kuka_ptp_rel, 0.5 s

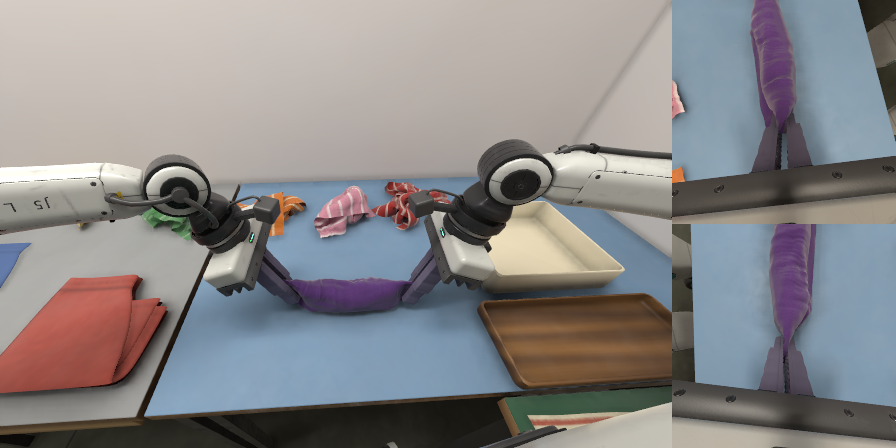R joints 97 72 -96 131 97 -75 -12, 352 -217 34, 5 25 -97, 94 -34 -4, 4. L joints 103 28 -106 104 -69 58 -37, 409 -8 35, -8 -39 -92, -97 26 -3, 8. Torso joints 211. Base. Head -15 42. Camera 151 -22 427, 72 -19 -67, -26 -97 0

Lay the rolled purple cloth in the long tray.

R: PTP_REL {A1 2.87, A2 -0.31, A3 3.18, A4 -0.46, A5 4.43, A6 -3.87, A7 0.46}
R: GRIP(3.0)
L: PTP_REL {A1 2.52, A2 -0.04, A3 2.45, A4 -0.51, A5 2.68, A6 3.67, A7 -0.15}
L: GRIP(7.1)
